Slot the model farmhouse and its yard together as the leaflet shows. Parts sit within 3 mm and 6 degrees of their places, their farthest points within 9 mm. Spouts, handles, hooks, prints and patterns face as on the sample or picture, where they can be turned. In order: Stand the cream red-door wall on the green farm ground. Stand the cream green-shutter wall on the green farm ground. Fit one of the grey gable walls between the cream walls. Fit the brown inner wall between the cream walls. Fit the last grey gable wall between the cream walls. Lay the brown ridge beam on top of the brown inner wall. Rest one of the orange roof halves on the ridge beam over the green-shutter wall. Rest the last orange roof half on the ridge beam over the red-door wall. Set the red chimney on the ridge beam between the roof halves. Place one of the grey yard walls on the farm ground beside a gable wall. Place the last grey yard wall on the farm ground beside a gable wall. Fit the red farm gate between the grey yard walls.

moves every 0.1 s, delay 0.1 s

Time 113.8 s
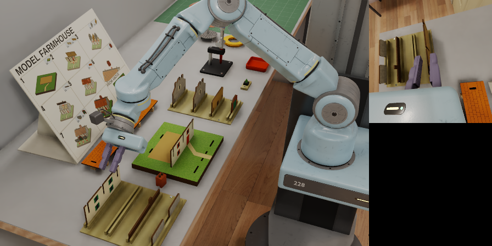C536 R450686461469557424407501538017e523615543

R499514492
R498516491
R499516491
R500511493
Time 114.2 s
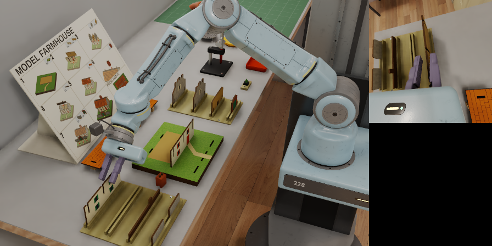C536 R450692458469557424408501538017e519620542

R501507497
R501503499
hold
R500500499
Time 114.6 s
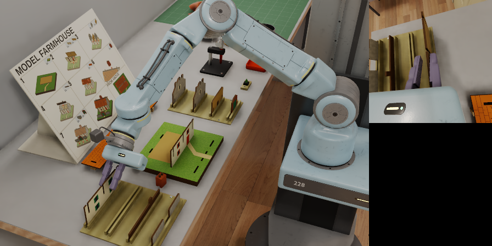C536 R450694457469557424408501538017e518621542

R500500500500500501483
R500500500
R500500500500500500500
hold
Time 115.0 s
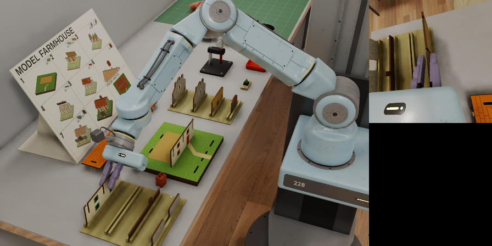C536 R450694457469557424408500538005e518622542

hold
hold
hold
hold
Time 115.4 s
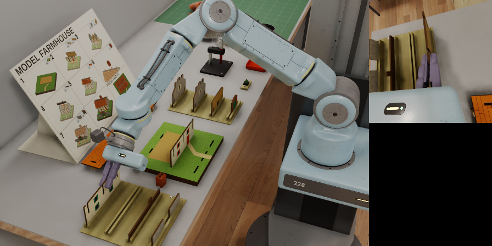C536 R450694456469557424407501538003e518622542

R499494501
R499487501
R500478502500503500500e510485498
R500473503501506500500e515479497
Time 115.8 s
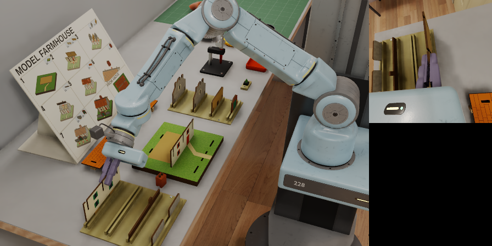C536 R450689457468557424408501539003e520618541

R502476506501510499500e517477496
R503484507501514498500
R503490510501517497500
R503493511501518497500
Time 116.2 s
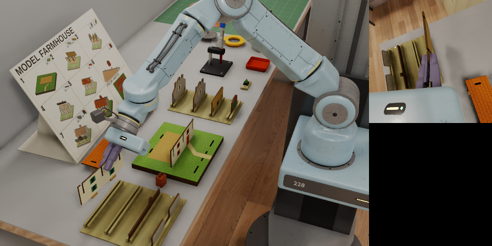C536 R451681460456559433418503557003e528608540

R503496511501519498500
R503499511501519498500
R503500511501518497500
R504500511501519497500
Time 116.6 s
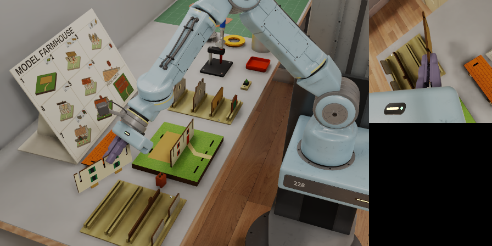C536 R452680465441563449437505578003e533602537

R504501511501519497500
R504501512502519497500
R504501512502519497500
R505501512501518497500
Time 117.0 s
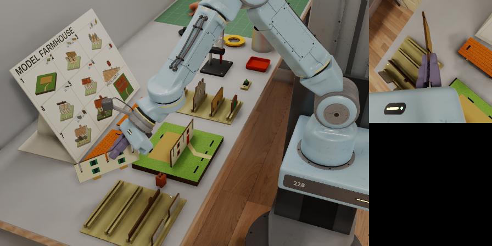C536 R454681470432567469463505593003e538597530

R505501512501518497500
R505500511501519497500
R505500511502519498500
R505501512502519498500
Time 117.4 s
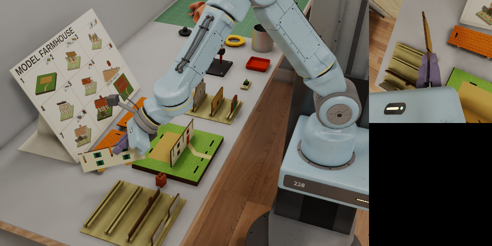C536 R456681475429570487487505599003e541595524

R506501512501519497500
R506501512501519497500
R506501512501519497500e498501493
R506501511501518497500
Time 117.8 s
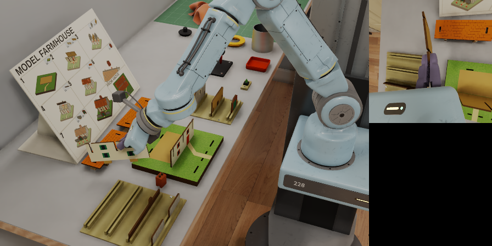C536 R459681481433573512519502598003e542594518

R505501512501519498500
R506501511502519499500
R506500511503519500500
R506500512503519500500
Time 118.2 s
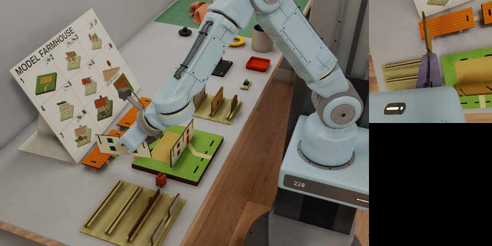C536 R461682486441574532547499588003e541595514

R507500512503518501500
R507500511503518501500
R507500511503519501500
R506501511503519501500
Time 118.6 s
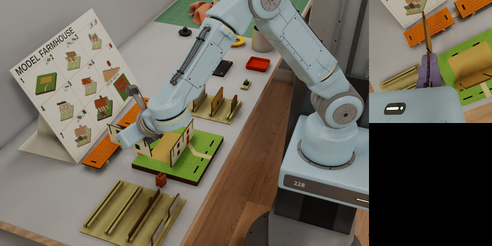C536 R464682491452571551570496571003e539597508

R507500511503518501500e493508493
R507500511503519501500e492508494
R507500511503519501500
R507500510503518501500
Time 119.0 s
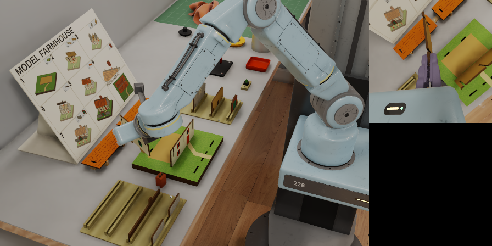C536 R467682496467568566587495549003e536600505

R508501510503519501500
R508500510503519501500
R507500510503518501500
R508501510503518501500
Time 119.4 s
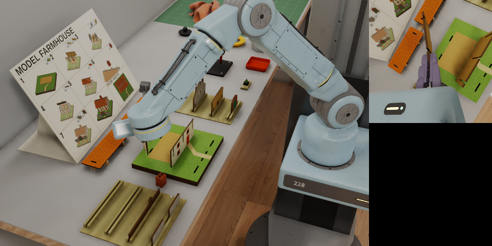C536 R470682500484565574597495525003e534602502

R508500509503519501500
R508500509503519501500
R508501509503519501500e491510500
R508502509503519501500
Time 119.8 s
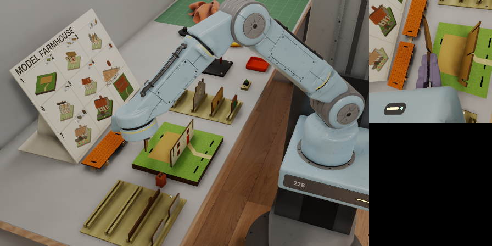C536 R474682505508561579600496493003e530607500

R507504509503518501500
R507506507503516501500
R506510506502514501500
R504512505501511501500
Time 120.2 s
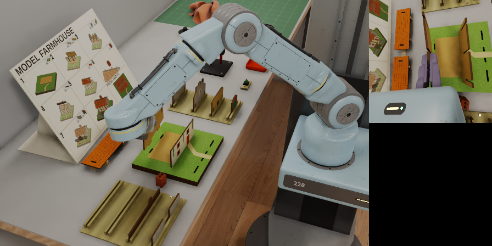C536 R477685508526558577595499468003e526612500

R502513504501506500500
R501510502501503500500
R501506500
R500504500
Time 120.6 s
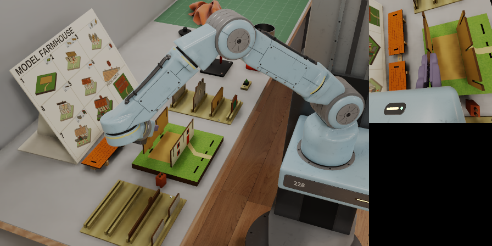C536 R478689509531557576592500462003e524614500

hold
hold
hold
R500502500
R500504500
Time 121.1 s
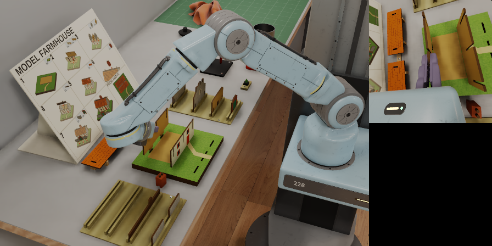C536 R478690509531557576592500462003e524615500

R500505500
R500504500
R500504500
R500504500
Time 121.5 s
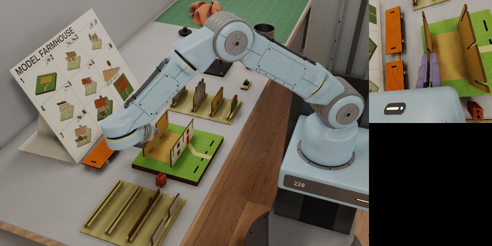C536 R478692509531557576593500462003e523616500

R500507500
R500508500
R500507501
R500506501
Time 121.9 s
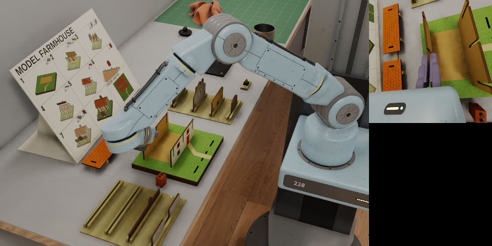C536 R478694509531557576592500462003e522617499

R500507501
R500506501
R500504501
R500502501
R500501500
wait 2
R500501500499500500511
hold
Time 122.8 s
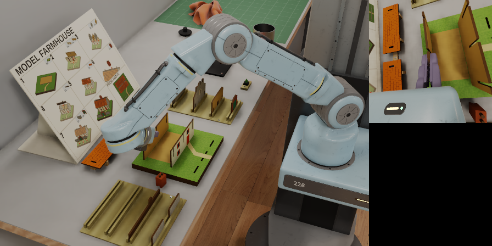C536 R478694509531557576592500462003e522617499

hold
hold
hold
hold
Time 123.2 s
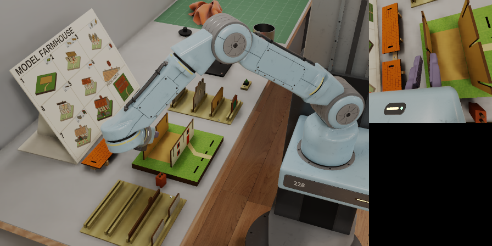C536 R478694509531558575592499462017e522617500

R501494500
R502488500e504493503
R503481501e507489504
R504477505
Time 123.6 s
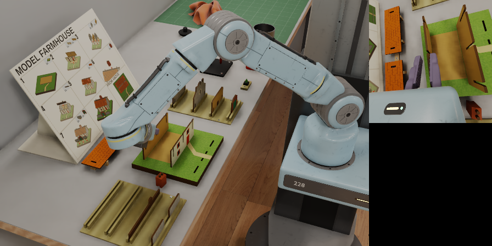C536 R478690509531558575592499462017e524614501

R510480516
R517487528
R523492538
R528494544e519476528
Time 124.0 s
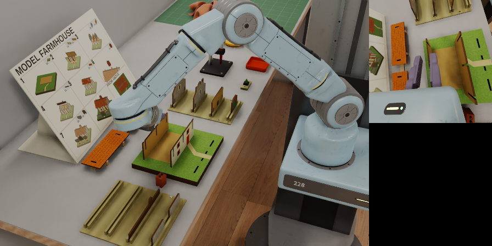C536 R483683518531558575592499462017e529607505

R528495546e520477529
R528495546e521479526
R529494546e522480523
R528495545e522483521
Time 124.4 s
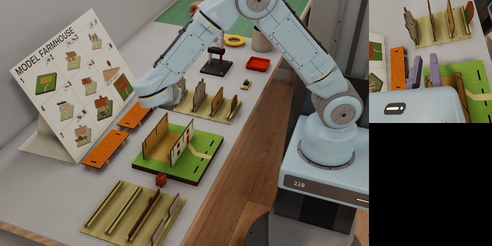C536 R497681541531558575592499462017e540595519

R528495545e522484520
R527496543501500500500e520486518
R522499534
R515503525
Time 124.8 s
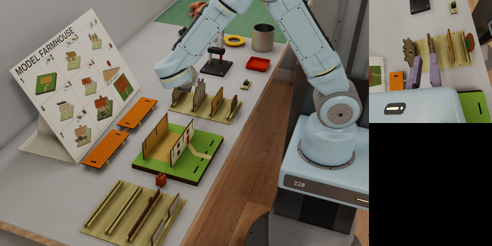C536 R507679558531558576592500462017e547590526

R509505515
R505506508
R501505503
R500503501
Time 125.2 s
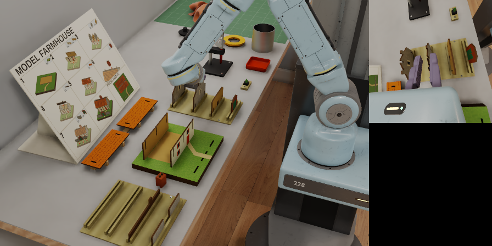C536 R511681564531558576592500462017e548589529

hold
hold
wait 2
R500505504
R500511508
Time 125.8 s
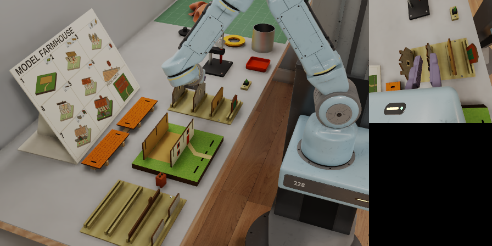C536 R511682564531558576593500462017e547590529

R501517509
R501520508
R501520507500499500500
R500516506
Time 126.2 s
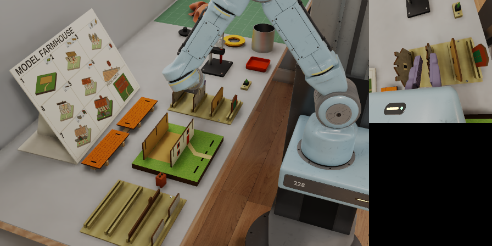C536 R511688568531557576592500462017e544593531

R500510504
R499504502
hold
hold
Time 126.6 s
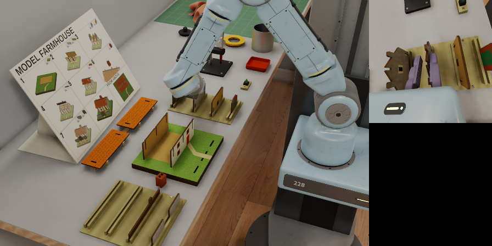C536 R511693570531557576593500463017e540595532

R500500500500500500483
hold
hold
hold
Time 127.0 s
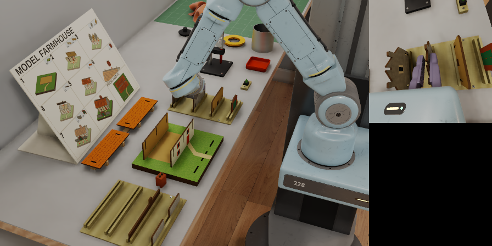C536 R511693570531557576593500463006e540595532

hold
hold
hold
hold
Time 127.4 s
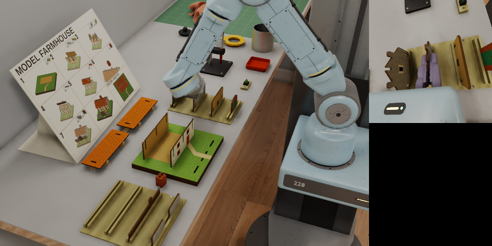C536 R511693570531557576593500463003e540595532

R500494500
R500487500
R499480498500497500500e516489499
R497477494500494500500
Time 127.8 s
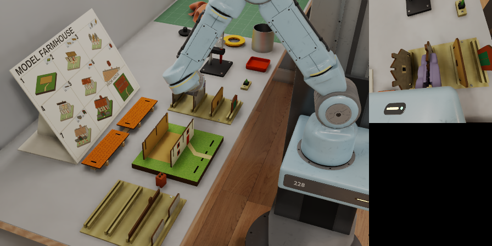C536 R510688569529558576593500464003e544592532

R495480490500489500500
R493485487500486500500
R491489485500483500500
R491491483500482500500
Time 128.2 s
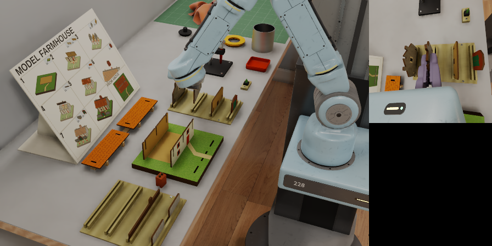C536 R508681564513558581599500484003e552587528

R490493482500481500500
R490495482500481500500
R490496482500481500500
R490495482500481500500
